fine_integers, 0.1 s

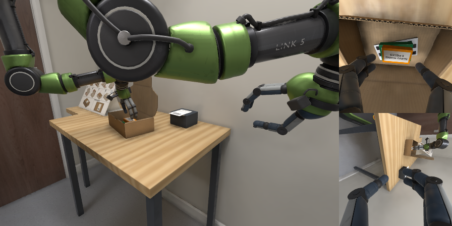R 558 -410 210, -3 85 -53, -18 52 83, 30, tips 0 -24 144, 12 23 146, -12 24 146. L 485 203 86, 22 0 -97, -1 100 0, 86, tips 0 53 145, 12 -50 147, -12 -51 147. Base. Camera 163 -599 325, 57 78 -28, 81 -59 0
55828,-41048,20974,-2650,26846,14843,3040,0,-2372,14427,1151,2320,14592,-1151,2435,14590,48455,20252,8553,-138,29172,-36,8612,0,5279,14526,1151,-5005,14672,-1152,-5081,14664,0,0,0

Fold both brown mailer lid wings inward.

56448,-34568,22038,-6221,25926,12581,3329,0,-2673,14532,1152,2515,14697,-1151,2532,14685,48326,20794,13413,2194,28602,-952,6765,0,4126,14526,1151,-3935,14665,-1152,-4029,14664,-9,15,-4
